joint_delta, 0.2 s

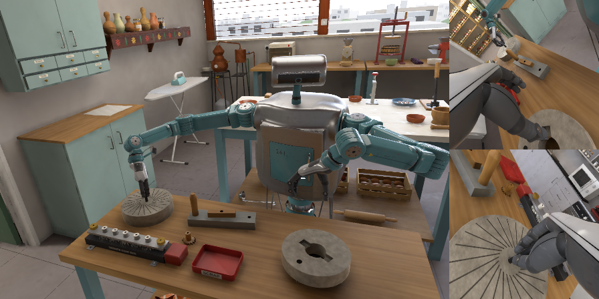R joints 81 67 -68 59 116 -71 -66, 548 -494 94, 1 1 -100, 64 76 1, 4, tips 15 36 124, 22 54 125, 5 56 125. L joints 94 57 -65 110 112 -77 -31, 447 181 224, 0 0 -100, -9 100 0, 82, tips 15 2 125, 21 -96 125, 4 -96 125. Torso joints 239. Base. Camera 1263 425 756, -75 -52 -40, -54 84 -7

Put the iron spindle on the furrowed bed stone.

R490489501481505500488496t502505499i500497499m500497499 L500500500500500500500501t500500500i500500500m500500500 B500500500
